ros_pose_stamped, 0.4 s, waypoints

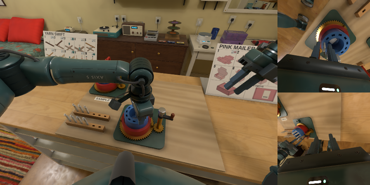R 385 -367 245, 5 38 -92, -24 -89 -38, 34. L 370 -37 134, 2 0 -100, 97 23 2, 24. Base. Head -6 43. Camera 112 -8 510, 73 -7 -68, -10 -100 0
right_pose: {position: {x: 0.3853, y: -0.3672, z: 0.2446}, orientation: {x: -0.973, y: 0.123, z: -0.002, w: 0.197}}
right_gripper: {position: 0.0341}
left_pose: {position: {x: 0.3700, y: -0.0374, z: 0.1340}, orientation: {x: 0.622, y: 0.783, z: 0.007, w: 0.006}}
left_gripper: {position: 0.0242}
base: {forward: 0.0000, left: 0.0000, turn_left: 0.000}
head: {pan: -0.099, tilt: 0.749}

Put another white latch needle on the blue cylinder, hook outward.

right_pose: {position: {x: 0.3852, y: -0.3674, z: 0.2451}, orientation: {x: -0.973, y: 0.121, z: -0.002, w: 0.197}}
left_pose: {position: {x: 0.3699, y: -0.0375, z: 0.1565}, orientation: {x: 0.626, y: 0.780, z: 0.009, w: 0.002}}
base: {forward: -0.0006, left: -0.0001, turn_left: 0.000}
head: {pan: -0.097, tilt: 0.750}
